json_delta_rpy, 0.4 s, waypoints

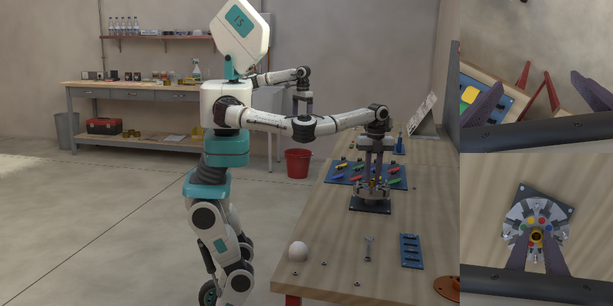R 604 -273 100, 0 0 -100, 100 -1 0, 24. L 410 400 188, 0 0 -100, -39 92 0, 128. Base. Camera 132 -1938 651, -4 96 -26, 100 4 -1

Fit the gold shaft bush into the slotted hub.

{"right": {"position": {"x": 0.0, "y": -0.2, "z": 0.8}, "rotation": {"roll": -0.2, "pitch": 0.0, "yaw": -0.1}, "grip": 0.31}, "left": {"position": {"x": -0.1, "y": -0.1, "z": 0.2}}, "base": {"forward": -0.1, "left": 0.0, "turn_left": 0.0}}
